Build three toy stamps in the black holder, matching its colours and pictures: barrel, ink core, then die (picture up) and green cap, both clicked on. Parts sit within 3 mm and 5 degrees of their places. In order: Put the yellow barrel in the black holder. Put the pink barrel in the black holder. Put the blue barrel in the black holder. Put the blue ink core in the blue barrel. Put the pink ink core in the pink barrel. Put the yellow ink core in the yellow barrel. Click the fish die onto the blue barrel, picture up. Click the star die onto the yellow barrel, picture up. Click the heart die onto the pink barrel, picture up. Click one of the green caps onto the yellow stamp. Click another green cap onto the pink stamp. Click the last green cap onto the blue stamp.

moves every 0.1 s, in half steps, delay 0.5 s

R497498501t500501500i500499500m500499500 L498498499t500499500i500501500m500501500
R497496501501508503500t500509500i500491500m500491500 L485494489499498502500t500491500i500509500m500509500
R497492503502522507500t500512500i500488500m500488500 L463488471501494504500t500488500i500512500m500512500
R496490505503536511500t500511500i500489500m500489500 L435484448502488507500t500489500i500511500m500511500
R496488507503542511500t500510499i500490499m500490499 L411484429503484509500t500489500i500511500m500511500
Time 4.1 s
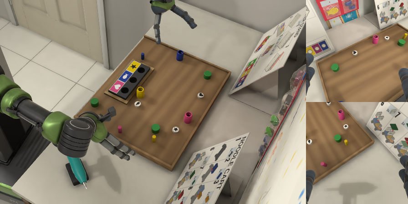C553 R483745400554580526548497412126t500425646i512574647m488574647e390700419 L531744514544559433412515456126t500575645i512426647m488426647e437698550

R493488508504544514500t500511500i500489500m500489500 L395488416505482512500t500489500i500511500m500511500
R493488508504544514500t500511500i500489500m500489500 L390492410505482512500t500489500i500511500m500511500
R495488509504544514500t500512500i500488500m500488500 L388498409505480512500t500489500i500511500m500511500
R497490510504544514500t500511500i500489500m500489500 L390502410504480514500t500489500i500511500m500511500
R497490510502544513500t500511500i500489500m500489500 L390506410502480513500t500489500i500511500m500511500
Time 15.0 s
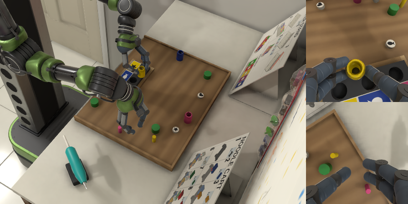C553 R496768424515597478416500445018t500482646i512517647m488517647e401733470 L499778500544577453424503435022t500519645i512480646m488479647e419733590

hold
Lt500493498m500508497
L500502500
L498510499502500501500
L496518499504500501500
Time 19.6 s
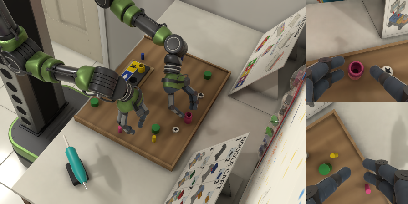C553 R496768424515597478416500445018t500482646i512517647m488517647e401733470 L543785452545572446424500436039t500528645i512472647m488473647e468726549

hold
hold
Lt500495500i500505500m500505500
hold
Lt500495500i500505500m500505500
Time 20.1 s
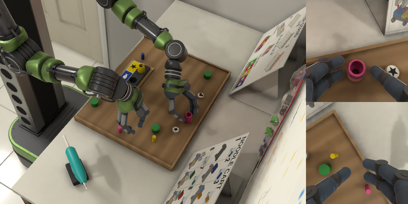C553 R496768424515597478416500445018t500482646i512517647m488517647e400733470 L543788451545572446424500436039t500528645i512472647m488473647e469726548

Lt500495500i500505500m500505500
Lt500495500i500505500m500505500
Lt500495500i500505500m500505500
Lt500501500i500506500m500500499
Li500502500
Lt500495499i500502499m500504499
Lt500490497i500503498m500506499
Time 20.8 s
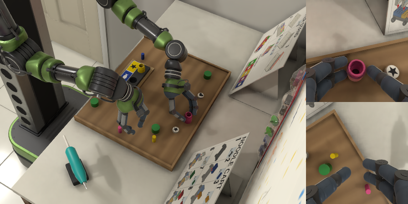C553 R496768424515597478416500445018t500482646i512517647m488517647e400733470 L543788451545572446424500436028t500523645i512478647m488478647e469726548

Lt500492498i500502499m500505500
Li500504499m500505499
L499490502t500494498i500505498m500507498
L499474502
L482460509
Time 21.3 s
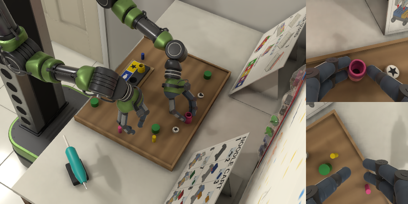C553 R496768424515597478416500445018t500482646i512517647m488517647e400733470 L543788451545572446424500436024t500522646i512482647m488480646e469726548

L450454526501500498500t500493498
L414460544501502498500i500505499
L392468556503504497500m500507498
L382476561t500492497i500506498m500508497
L379484564503504497500t500491497i500507498
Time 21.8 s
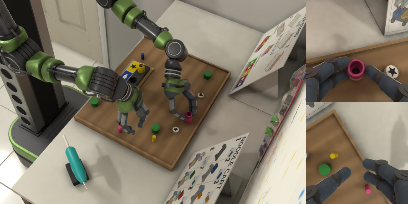C553 R496768424515597478416500445018t500482646i512517647m488517647e401733470 L543787451545572446423500436023t500520645i512481646m488480647e469726548

L379490564
L379494564503504499500m500508498
L379496564503504499500
L377500563503504499500
L384504561503504497500
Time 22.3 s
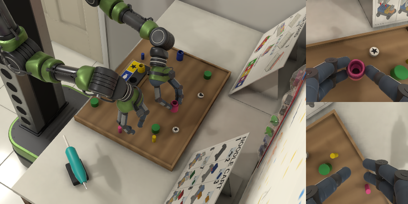C553 R496768424515597478416500445018t500482646i512517647m488517647e400733470 L527779459545572447423502437022t500520645i512481647m488480647e454733560

L394508554
L412510545503502499500
L430512536
L452512525500502500500
L472508514500502500500
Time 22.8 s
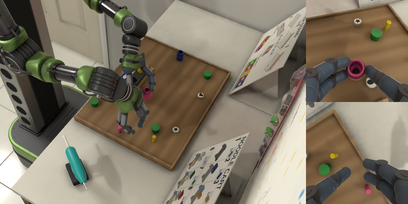C553 R496768424515597478416500445018t500482646i512517647m488517647e401733470 L502778472545572447421504439022t500520645i512481647m488480647e435736579

hold
hold
Lt500492498m500509497
hold
L499500502
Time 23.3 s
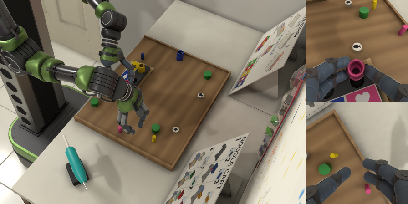C553 R496768424515597478416500445018t500482646i512517647m488517647e401733470 L484780482545572448420506440022t500520645i512481647m488480647e426734594

L501506503503500503500
L503512505504500506500
L503516505
L501520504
L497522501
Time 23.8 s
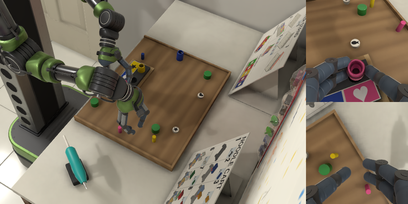C553 R496768424515597478416500445018t500482646i512517647m488517647e401733470 L483781482544573447420506440022t500520645i512482646m488480646e425733595

L497520501
L497514501
hold
L500502500
hold
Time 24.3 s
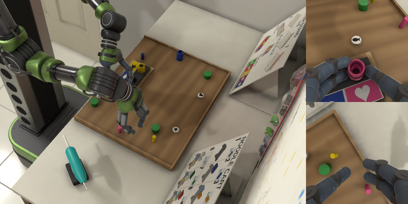C553 R496768424515597478416500445018t500482646i512517647m488517647e401733470 L483783483543575449420505440022t500520645i512482646m488480646e426734594

hold
L497500501t500494498i500504499m500507498
L497502501t500498500i500501500m500502500
L497500501t500501500i500499500m500499500
L499492502t500502500i500498500m500498500
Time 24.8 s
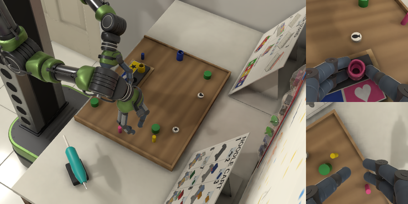C553 R496768424514597478416500445018t500482646i512517647m488517647e401733470 L483786483543575449420505440022t500520645i512482646m488480646e426734593

L499466502t500503500i500497500m500497500
L504442506500498500500t500504500i500496500m500496500
L529438526499492502500t500506500i500493500m500494500
L559452553499484502500m500496500
L584470578499476502500m500497500
L598482588499472502500
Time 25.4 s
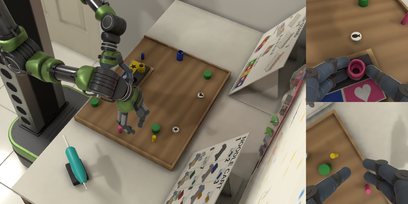C553 R496768424515597478416500445018t500482646i512517647m488517647e401733470 L483786483543575449420505440025t500522646i512480647m488479647e426734593

L602490594499470502500
L606494595499470502500
L605498597499470502500
L605500597499470502500
L605504597499470502500
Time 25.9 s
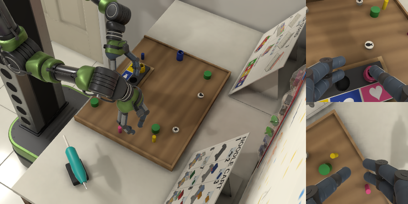C553 R496768424515597478416500445018t500482646i512517647m488517647e401733470 L491776490545575452424504435038t500528646i512474647m488473647e422733593

L606506595501470503500
L598510588501472503500
L586512578501476503500
L570514563499480502500
L552514548500484500500
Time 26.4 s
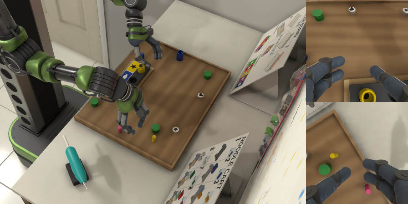C553 R496768424515597478416500445018t500482646i512517647m488517647e401733470 L513775510553576461439501421039t500529646i512473647m488473647e419734587

L533510529
hold
hold
hold
hold
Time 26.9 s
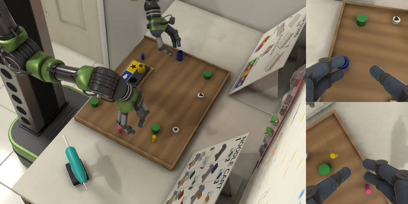C553 R496768424515597478416500445018t500482646i512517647m488517647e401733470 L533778527557577471455500411039t500529646i512473647m488473647e425735580

L504522499
L509544497
L511554497
L507546498
L503528499
hold
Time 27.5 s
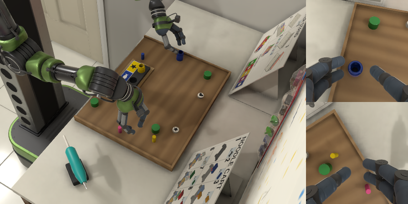C553 R496768424515597478416500445018t500482646i512517647m488517647e401733470 L538779531559577474459500409039t500529646i512473647m488473647e427735579

hold
hold
Lt500495500i500505500m500504500
Lt500494500m500505500
Li500505500m500505500
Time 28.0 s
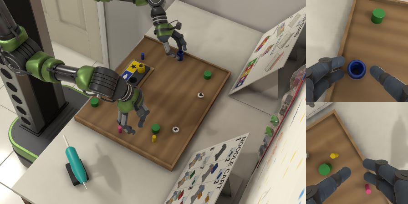C553 R496768424514597478416500445018t500482646i512517647m488517647e401733470 L539788531558577474459500409039t500529646i512473647m488473647e430736578

Lt500494500i500505500m500505500
Lt500494500i500505500m500505500
Lt500494500i500505500m500505500
Lt500498500i500501500m500501500
Lt500496498i500503499m500504499
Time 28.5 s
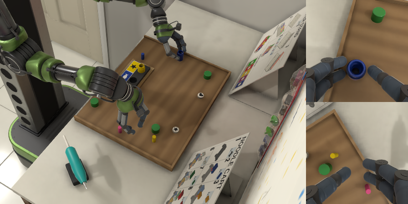C553 R496768424514597478416500445018t500482646i512517647m488517647e401733470 L540788530559577474459500409029t500524646i512477647m488477647e430736578

Lt500492497i500505498m500506498
Lt500490496i500507497m500508497
L497496501
L497482501i500508498m500509497
L494464498
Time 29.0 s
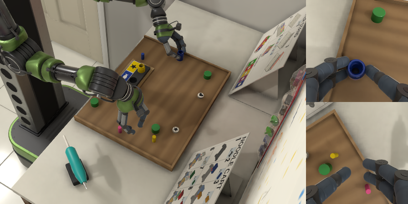C553 R496768424515597478416500445018t500482646i512517647m488517647e401733470 L539788530559577474459500409024t500521646i512480647m488478647e430736578

L474450483501502503500
L447444462501506503500
L422444443504508501500
L406448434504510501500
L399454430504512501500
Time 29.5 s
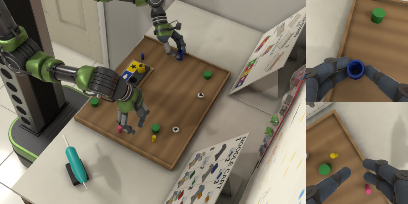C553 R496768424514597478416500445018t500482646i512517647m488517647e401733470 L539787531559577474459500409022t500519645i512480647m488479647e430736578

L397462429502512501500
L396470426502512501500
L396478426502512501500
L394492426504512501500
L396506426502512501500
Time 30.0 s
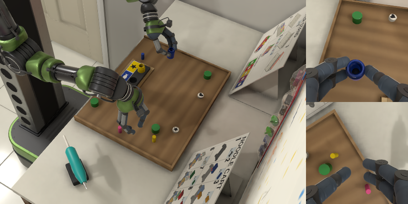C553 R496768424515597478416500445018t500482646i512517647m488517647e401733470 L524775520556578473454502411022t500519645i512481647m488479647e421734583

L408522435502512501500
L424534448501510503500
L445542463501508503500
L463542478501506503500
L479530487
